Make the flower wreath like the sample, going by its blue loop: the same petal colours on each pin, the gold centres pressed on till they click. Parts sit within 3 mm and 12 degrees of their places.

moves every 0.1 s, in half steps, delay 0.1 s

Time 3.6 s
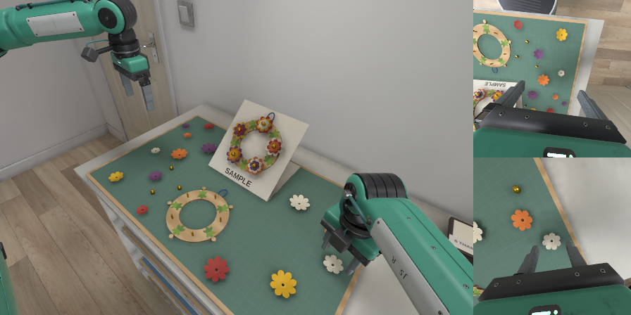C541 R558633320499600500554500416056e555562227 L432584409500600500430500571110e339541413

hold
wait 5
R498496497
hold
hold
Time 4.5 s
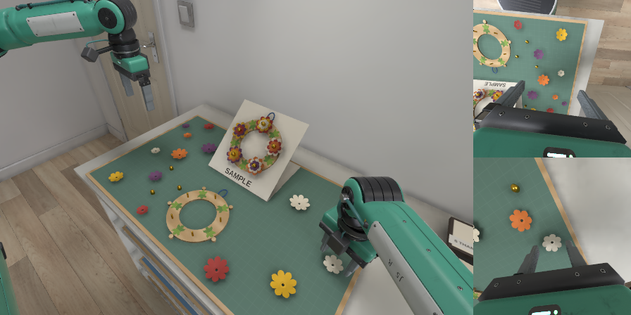C541 R557633320499600500554500416056e555563227 L432584409500600500430500571110e339541413

hold
L508518502500502500461
L518538505500506500500
L527560511500514500500
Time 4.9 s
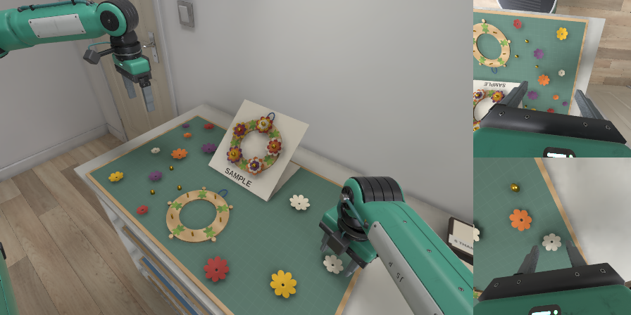C541 R557633319499600500554500416056e555563227 L433586409500600500431500572088e340542413

L535574515500524500500
L539584515500530500500e542524512
L539586515502532499500e541522511
L537586516502534499500
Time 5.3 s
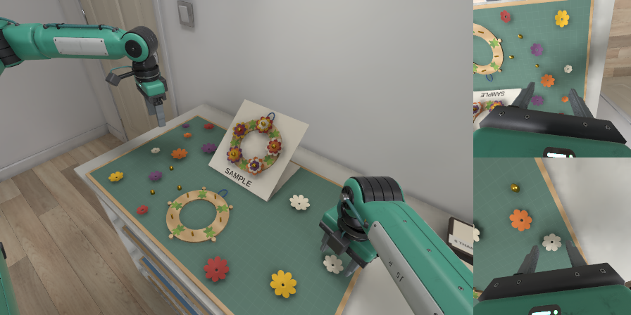C541 R557633320499600500554500416056e555562227 L441603412499600499445500583071e347546415

L535586515500534500500
L532584512500532500500
L527582511502528499500
L517572508502524499500e527524504
